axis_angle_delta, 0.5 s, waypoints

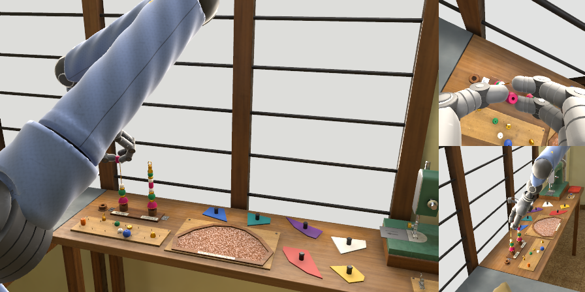R 772 -57 1005, 50 -5 -87, 27 -94 21, 5, tips 0 -16 159, 15 9 159, -15 14 160. Camera -345 -691 1493, 91 24 -33, 25 -97 1

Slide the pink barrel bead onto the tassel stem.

position: 2.1 0.6 -0.6; rotation: -0.96 0.26 0.02 2.2; gripper: 0.1; thumb: 0.0 0.3 -0.1; index: 0.0 -0.1 0.0; middle: 0.0 -0.4 -0.2
